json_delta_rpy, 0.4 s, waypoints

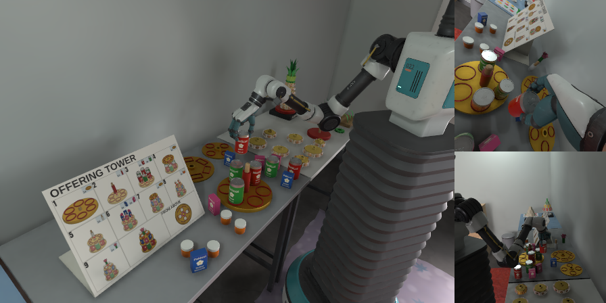R 509 -298 185, -1 0 -100, 98 18 -1, 46, tips 15 16 124, 24 77 125, 6 77 125, -10 41 57, -21 40 52. Base. Camera 916 675 721, -29 -81 -50, -95 30 6

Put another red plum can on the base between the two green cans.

{"arm": {"position": {"x": 62.9, "y": 76.3, "z": 23.5}, "rotation": {"roll": 0.1, "pitch": -0.3, "yaw": -2.7}, "grip": 0.33, "thumb": {"thumb_x": 1.1, "thumb_y": 20.9, "thumb_z": -4.1}, "index": {"index_x": -1.3, "index_y": -10.5, "index_z": -1.9}, "middle": {"middle_x": -0.1, "middle_y": -10.7, "middle_z": -2.9}, "ring": {"ring_x": -0.8, "ring_y": 0.7, "ring_z": -0.5}, "little": {"little_x": -0.2, "little_y": 1.5, "little_z": -1.3}}, "base": {"forward": 0.1, "left": 0.1, "turn_left": 0.0}}
